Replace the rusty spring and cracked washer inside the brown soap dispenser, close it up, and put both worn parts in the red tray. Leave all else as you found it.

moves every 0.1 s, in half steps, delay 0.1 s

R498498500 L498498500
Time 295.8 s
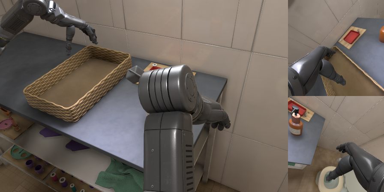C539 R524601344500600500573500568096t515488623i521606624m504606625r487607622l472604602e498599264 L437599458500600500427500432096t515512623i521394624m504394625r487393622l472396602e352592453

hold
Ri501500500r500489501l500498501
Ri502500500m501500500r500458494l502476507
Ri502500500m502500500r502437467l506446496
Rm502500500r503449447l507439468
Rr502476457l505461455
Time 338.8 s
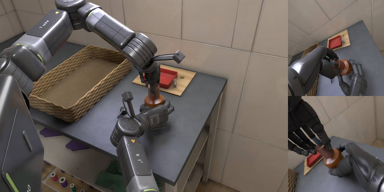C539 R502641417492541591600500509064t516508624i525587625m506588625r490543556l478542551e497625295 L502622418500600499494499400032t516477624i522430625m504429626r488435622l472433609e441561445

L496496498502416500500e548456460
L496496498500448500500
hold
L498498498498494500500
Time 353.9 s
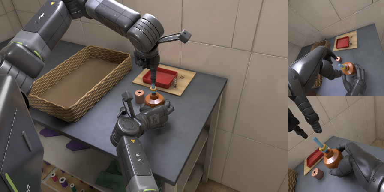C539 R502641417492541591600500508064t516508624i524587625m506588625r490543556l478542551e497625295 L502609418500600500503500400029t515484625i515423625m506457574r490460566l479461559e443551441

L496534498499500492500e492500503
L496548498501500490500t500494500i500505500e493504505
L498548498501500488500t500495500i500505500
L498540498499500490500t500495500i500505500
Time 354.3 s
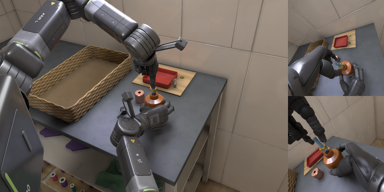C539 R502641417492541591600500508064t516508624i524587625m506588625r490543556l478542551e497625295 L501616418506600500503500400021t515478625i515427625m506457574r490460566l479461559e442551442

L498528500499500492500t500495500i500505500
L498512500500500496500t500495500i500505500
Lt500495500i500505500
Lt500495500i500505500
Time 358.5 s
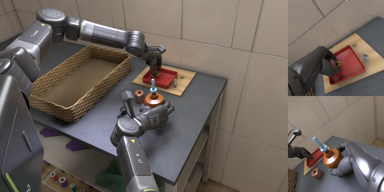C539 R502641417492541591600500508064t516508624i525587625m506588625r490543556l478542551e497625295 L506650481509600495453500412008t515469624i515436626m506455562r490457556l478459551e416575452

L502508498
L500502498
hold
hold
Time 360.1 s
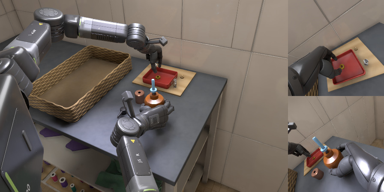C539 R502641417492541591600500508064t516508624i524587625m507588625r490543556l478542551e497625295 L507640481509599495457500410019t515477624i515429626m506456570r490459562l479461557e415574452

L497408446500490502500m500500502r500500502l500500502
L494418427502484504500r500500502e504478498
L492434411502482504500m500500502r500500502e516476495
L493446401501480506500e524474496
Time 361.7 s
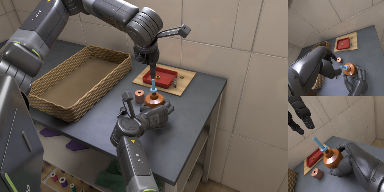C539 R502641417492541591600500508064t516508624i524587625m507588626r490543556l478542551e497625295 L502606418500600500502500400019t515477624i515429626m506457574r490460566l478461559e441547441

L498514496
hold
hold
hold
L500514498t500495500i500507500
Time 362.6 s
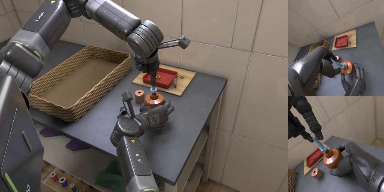C539 R502641417492541591600500508064t516508624i524587625m507588626r490543556l478542551e497625295 L502614418500600500502500400011t515472624i515436626m506457574r490460566l478461559e443550441

Lt500496500i501506500
Lt500495500i501507500
Lt500495500i501507500
Lt500495500i501506499
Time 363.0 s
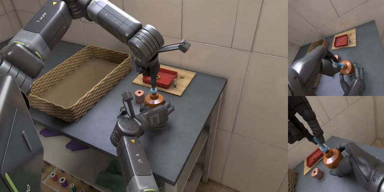C539 R502641417492541591600500508064t516508624i524587625m507588626r490543556l478542551e497625295 L502616418500600500503500400003t515468625i516443626m506457574r490460566l478461559e444550441

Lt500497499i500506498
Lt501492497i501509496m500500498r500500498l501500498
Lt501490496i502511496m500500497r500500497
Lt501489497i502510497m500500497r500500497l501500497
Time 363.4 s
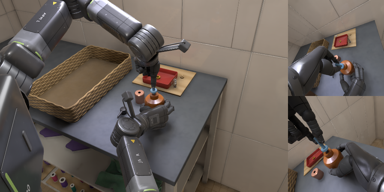C539 R502641417492541591600500508064t516508624i524587625m507588626r490543556l478542551e497625295 L502616418500600500503500400001t515467625i516446626m506457573r490460566l479461559e444550441

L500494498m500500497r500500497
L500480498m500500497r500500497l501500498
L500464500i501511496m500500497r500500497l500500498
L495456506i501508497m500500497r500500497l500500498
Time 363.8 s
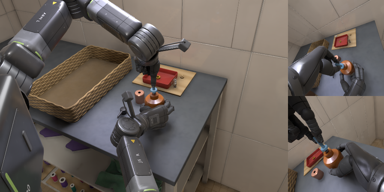C539 R502641417492541591600500508064t516508624i524587625m507588626r490543556l478542551e497625295 L502614418500600500503500400000t515463624i517449625m506457569r490460562l479461556e444550441

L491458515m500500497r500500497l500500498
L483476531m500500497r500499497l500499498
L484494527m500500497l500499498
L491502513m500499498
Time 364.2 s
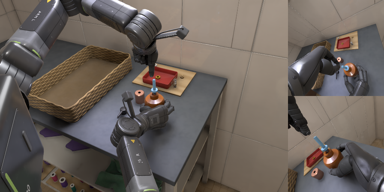C539 R502641417492541591600500508064t516508624i524587625m507588626r490543556l478542551e497625295 L500607421500600500503500400000t515462624i517451625m506457566r490460558l479460553e439549442

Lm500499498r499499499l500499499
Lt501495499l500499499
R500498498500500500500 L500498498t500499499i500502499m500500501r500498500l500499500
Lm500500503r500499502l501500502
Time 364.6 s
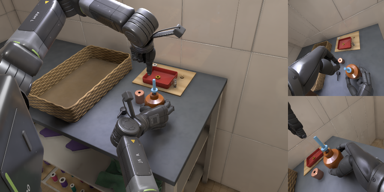C539 R502641417492541591600500508064t516508624i524587625m507588626r490543556l478542551e497625295 L499607423500600500503500400000t515462624i517451625m506456563r490459557l478459551e437550443

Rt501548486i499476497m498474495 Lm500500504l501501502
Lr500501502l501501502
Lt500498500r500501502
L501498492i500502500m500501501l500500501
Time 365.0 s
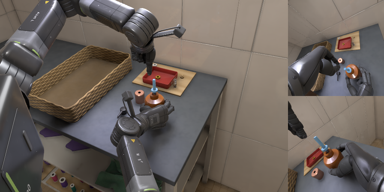C539 R502641417492542591600500508064t516508624i525587625m506588626r490543556l478542551e497625295 L499607423500600500503500400000t515463623i517451625m506456567r490459559l479459554e437550443

L508502481t500503500i499495501m500501503r500500502l500500502
L513504471t500510501i498485501m500501505r500501505
L515504471t500514501i498480500m500500506
L510502479i499483500m500500502r500501504l500500502
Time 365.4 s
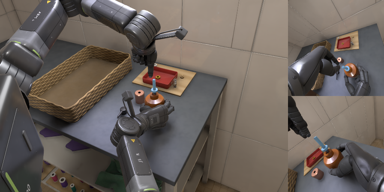C539 R502641417492542591600500508064t516508624i525587625m506588626r490543556l478542551e497625295 L500608420500600500503500400000t515466624i516446625m506457570r490459562l479460555e440549442

L505498488m500500502
L501498494r500500501
Ll500500502
hold
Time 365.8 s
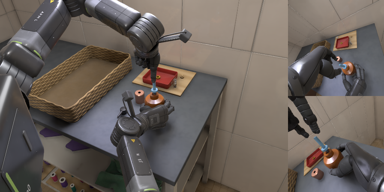C539 R502641417492542591600500508064t516508624i525587625m506588626r490543556l478542551e497625295 L502608418500600500503500400019t515477625i515429625m507457574r490460566l478460557e443549441

hold
Ll501501501
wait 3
L500514498t500495500i500504500
L502530498t500494500i500505500
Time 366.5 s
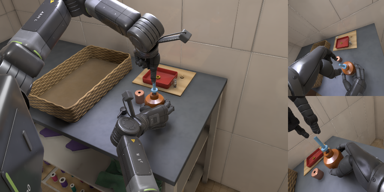C539 R502641417492542591600500508064t516508624i525587625m506588626r490543556l478542551e497625295 L502609418500600500503500400019t515477625i515429625m507457574r490460566l479461559e443549441

L502534498t500494500i500505500
L500526498500502500500t500495500i500505500
L500514498t500495500i500505500
Lt500495500i500505500
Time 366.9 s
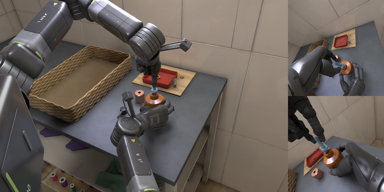C539 R502641417492542591600500508064t516508624i525587625m506588626r490543556l478542551e497625295 L502615418500600500502500400009t515470625i515435626m507457574r490460566l479461559e444551441

Lt500495500i500506500
Lt500495500i500506500
Lt500495500i501506500
Lt500495500i501506500
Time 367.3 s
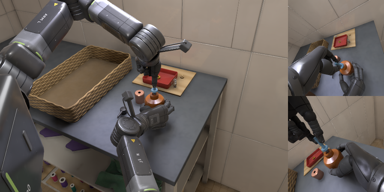C539 R502641417492542591600500508064t516508624i525587625m506588626r490543556l478542551e497625295 L503616418500600500502500400000t515464625i516442626m507457574r490460566l479461559e444552441

Lt500496498i501505498
L498498498t501492496i502509496m500500497r500500498l500500498
Lt501490496i501509496r500500497
Lt501489497i501510497m500500497l500500497
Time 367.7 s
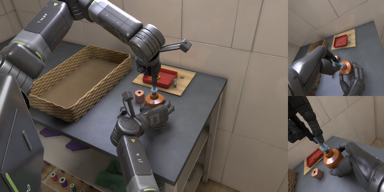C539 R502641417492542591600500508064t516508624i525587625m506588626r490543556l478542551e497625295 L502616418500600500502500400000t515464624i517444625m507457572r490460565l479461558e444552441

Lm500500497r500500497
L498496498m500500497r500500497l501500498
L498486498i502511496m500500497r500500497l501499498
L498474498m500500497r500500497l501499498
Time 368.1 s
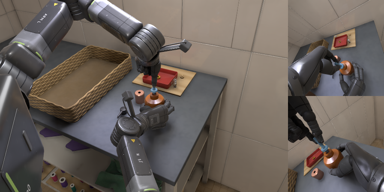C539 R502641417492542591600500508064t516508624i525587625m506588626r490543556l478542551e497625295 L502615418500600500502500400000t515463624i516443626m507457569r490460561l479460556e444552441

L500466498t502489496m500500497l500500498e492484497
L500466498m500500497r500499497l500500498e494484495
L500470496e494486497
L498476498m500499498l500499498
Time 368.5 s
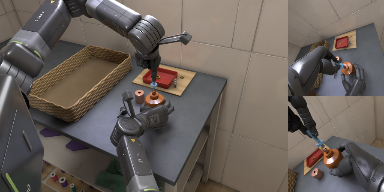C539 R502641417492542591600500508064t516508624i525587625m506588626r490543556l478542551e497625295 L502609418500600500502500400000t515463624i516444626m507456565r491460558l479460553e443549441

L498484498
Lt501489497m500499498r499499499
hold
hold
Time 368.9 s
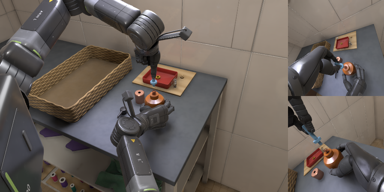C539 R502641417492542591600500508064t516508624i525587625m506588626r490543556l478542551e497625295 L502607418500600500502500400000t515463624i516444626m507455563r490459557l479459552e442548440

Rt503548486i497476497 Lr500498499l500499499
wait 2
L493502513
L483504531
L471508554
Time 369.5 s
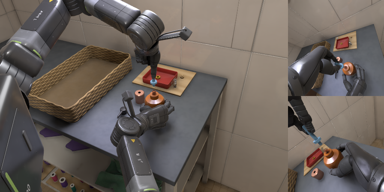C539 R502641417492542591600500509064t516508624i524587625m506588626r490543556l478542551e497625295 L502607419500600500502500400000t515463625i516444626m507455563r490457556l478458551e442548441

L462510569
L455514580
L454518584e417542529
L459534573
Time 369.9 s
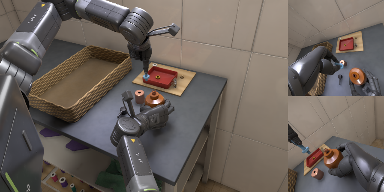C539 R502641417492542591600500508064t516508624i524587625m506588626r490543556l478542551e497625295 L494610434500600499502499400000t515463625i516444626m507455563r490457556l478458551e424557449

L469550557
L481564534
L490572517t502489496
L496566504
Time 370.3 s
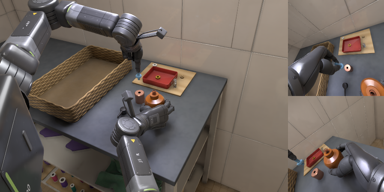C539 R502641417492542591600500508064t516508624i524587625m506588626r490543556l478542551e497625295 L488620445500600499502499400000t515463625i516444626m507455563r490457556l478458551e417563451

L498554500
L500536498
L500522498
L500510498
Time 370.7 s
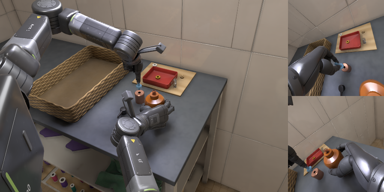C539 R502641417492542591600500508064t516508624i524587625m506588626r490543556l478542551e497625295 L487632446500600500502500400000t515463624i516444626m507455563r490457556l478458551e418567451

hold
hold
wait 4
L498502500
L498506500
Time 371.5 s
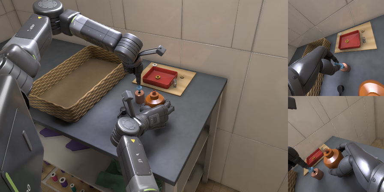C539 R502641417492542591600500508064t516508624i524587625m506588626r490543556l478542551e497625295 L488633446500600500502500400000t515463624i516444626m507455563r490457556l478458551e418567451

L498506500
L500504498
L500504498
hold
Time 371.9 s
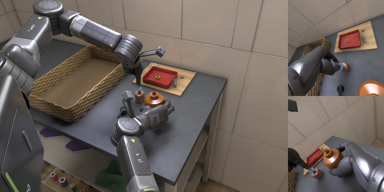C539 R502641417492542591600500508064t516508624i524587625m506588626r490543556l478542551e497625295 L487635446500600500502500400000t515463624i516444626m507455563r490457556l478458551e418568451

L500500498
Lt503489497
hold
hold
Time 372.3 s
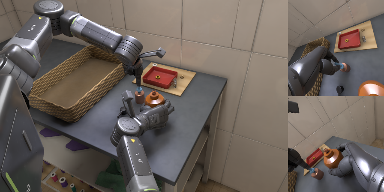C539 R502641417492542591600500508064t516508624i524587625m506588626r490543556l478542551e497625295 L487635446500600500502500400000t516463624i516444626m507455563r490457556l478458551e418568451

L498504498
L498512498e500514502
L500514498e500516502
L500510498e500514502
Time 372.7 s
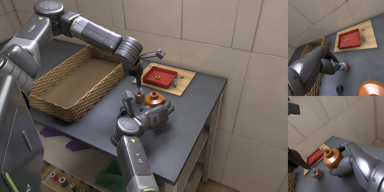C539 R502641417492542591600500508064t516508624i524587625m506588626r490543556l478542551e497625295 L487637446500600500502500400000t517463625i516444626m507455563r490457556l478458551e418569452

hold
hold
hold
L500498498500494500500t500495498i500505498
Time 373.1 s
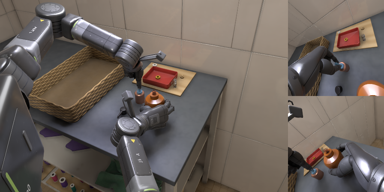C539 R502641417492542591600500508064t516508624i524587625m506588626r490543556l478542551e497625295 L487638446500600500502500400000t517463625i516444626m507455563r490457556l478458551e418570452

L500498498500490500500t499500500i500501500
L500498498502492500500t500501500i500499500
Lt500501500i500498500
Lt501502500i500498500
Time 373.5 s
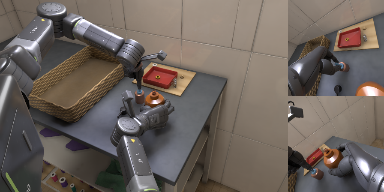C539 R502641417492542591600500508064t516508624i524587625m506588626r490543556l478542551e497625295 L487638446500600500507500400001t516465625i516442626m507455563r490457556l478458551e420570452

L498494498t501503500i500497500
L498478498t500508500i499492500m500501504r500501504l500502503
L500458496t499508500i499491500
L503434492m500501508r500502507l501502506
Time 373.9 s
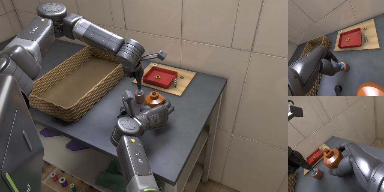C539 R502641417492542591600500508064t516508624i524587625m506588626r490543556l478542551e497625295 L487637446500600500507500400006t517468625i516439626m507456563r490457557l478458551e419570452

L505420486l500500504
L515418467t499501500r500499503l500500502
L525426446500502500500m499500502r500500502l500500502e539460489
L539446421500504502500m499500502r500500502
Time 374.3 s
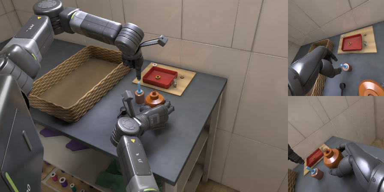C539 R502641417493542591600500508064t516508624i524587625m506588626r490543556l478542551e497625295 L489622443500600500507500400015t516474625i515431626m507457571r490459563l478460557e420566451

L546464408500504502500m500500502
L546482408500504500500m500500502l500500501e585462467
L539492419500504500500r500501501e571456464
Rt502548486 L527510442l501500501e553470471
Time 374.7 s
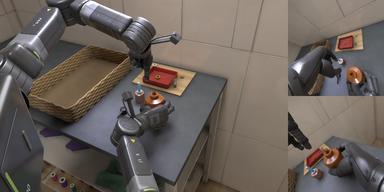C539 R502641417492542591600500508064t516508624i524587625m506588626r490543556l478542551e497625295 L498614426500600501504501400016t515475625i515431626m506457573r490459565l478460558e436557446

L517526463
L508532483
L503526494l500501501
hold
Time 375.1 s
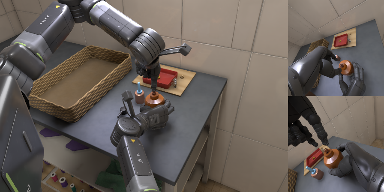C539 R502641417492542591600500508064t516508624i524587625m506588626r490543556l478542551e497625295 L502619418500600501503501400016t515475625i515431626m506457574r490460566l479460559e446555442

L498502498
L498498498
hold
hold
L500508498t500494500i500507500
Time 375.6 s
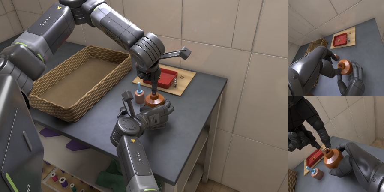C539 R502641417492542591600500508064t516508624i524587625m506588626r490543556l478542551e497625295 L502621418500600500503500400016t515475625i515431626m506457574r490460566l479461560e446555442

L500518498
L498520498t500494499i501508499
L498514498t500494499i501508499
L498508498t500495500
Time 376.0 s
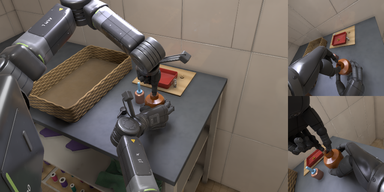C539 R502641417492542591600500508064t516508624i524587625m506588626r490543556l478542551e497625295 L502624418500600500503500400005t515468624i516439626m506457574r490460566l479461560e446557442

Li500503500
Lt500498499i500503499l500500499
Lt500494497i501507497m500500498r500500497l501500498
Li501508497m500500497l501500497
